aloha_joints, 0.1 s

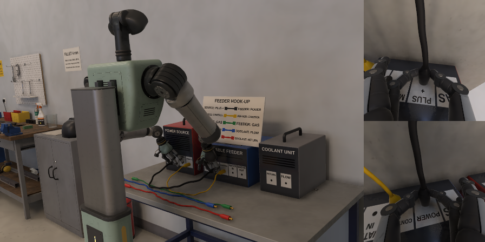R joints 42 0 -53 53 -39 -53 -1, 641 60 75, 36 16 -92, 0 99 17, 17, tips 0 -19 144, 23 78 145, 0 16 146, -23 78 145. L joints 22 22 6 64 -50 -56 -51, 642 391 75, 39 -6 -92, 1 100 -7, 17, tips 0 19 144, 23 -78 145, 0 -16 146, -23 -78 145. Torso joints 908. Base. Camera -849 -1180 680, 71 69 -16, 69 -72 -7
[0.388, 0.379, 0.110, 1.121, -0.872, -0.979, -0.895, 0.14, 0.000, 0.019, 0.144, 0.023, -0.078, 0.145, 0.000, -0.016, 0.146, -0.023, -0.078, 0.145, 0.741, -0.002, -0.917, 0.929, -0.675, -0.917, -0.016, 0.14, 0.000, -0.019, 0.144, 0.023, 0.078, 0.145, 0.000, 0.016, 0.146, -0.023, 0.078, 0.145, 0.908, 0.000, 0.000, 0.000]

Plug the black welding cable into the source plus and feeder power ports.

[0.426, 0.379, 0.088, 1.068, -0.841, -0.960, -0.919, 0.02, 0.000, -0.005, 0.133, 0.023, -0.078, 0.145, 0.000, 0.021, 0.124, -0.023, -0.078, 0.145, 0.773, -0.026, -0.915, 0.854, -0.655, -0.881, -0.045, 0.02, 0.000, 0.005, 0.133, 0.023, 0.078, 0.145, 0.000, -0.022, 0.124, -0.023, 0.079, 0.145, 0.908, 0.000, 0.000, 0.000]
